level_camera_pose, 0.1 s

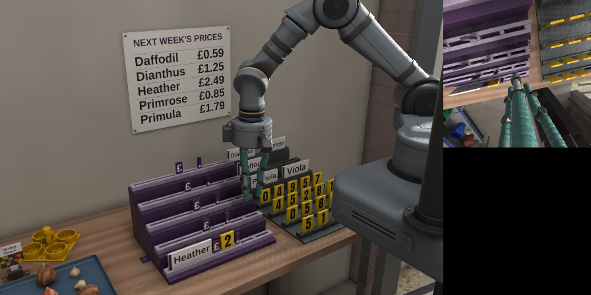R 64 483 932, -1 100 0, 47 1 88, 30. Base. Camera 623, -1 36 93, 100 2 0
R516621483499600500547501588030 B500500500

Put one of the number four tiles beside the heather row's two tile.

R524621494499600500548500588030
